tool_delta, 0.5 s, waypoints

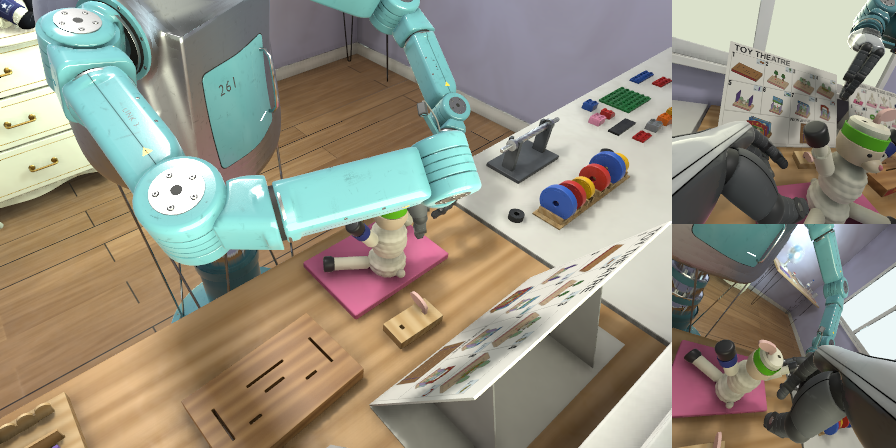R 119 499 536, 9 99 6, 3 -7 100, 11, tips 15 28 124, 15 65 126, 7 44 74. L 166 608 702, -65 55 -53, -63 1 78, 27, tips 15 -18 124, 15 -76 125, 7 -43 74. Base. Camera 1460, -1 68 73, 100 2 0

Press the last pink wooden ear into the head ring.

R491484547500518540501t500500500i500500500m500499499 L503480505489496505499t500500500m500500500
